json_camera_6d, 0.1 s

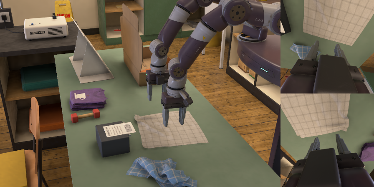R 73 12 1500, -2 89 46, -97 10 -24, 56. L 129 108 1318, -2 89 46, 97 -10 23, 55. Base. Camera 815, -1 -89 -47
{"right": {"position": [0.073, 0.012, 1.500], "rotation": [0.256, 0.449, -0.856, -0.966, 0.102, -0.236], "gripper": 0.056}, "left": {"position": [0.129, 0.108, 1.318], "rotation": [-0.248, -0.448, 0.859, 0.969, -0.096, 0.230], "gripper": 0.055}, "base": [0.000, 0.000, 0.000]}

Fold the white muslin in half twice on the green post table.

{"right": {"position": [0.091, 0.011, 1.505], "rotation": [0.257, 0.452, -0.854, -0.966, 0.123, -0.226], "gripper": 0.056}, "left": {"position": [0.146, 0.106, 1.322], "rotation": [-0.248, -0.445, 0.861, 0.969, -0.121, 0.216], "gripper": 0.055}, "base": [0.000, 0.000, 0.000]}
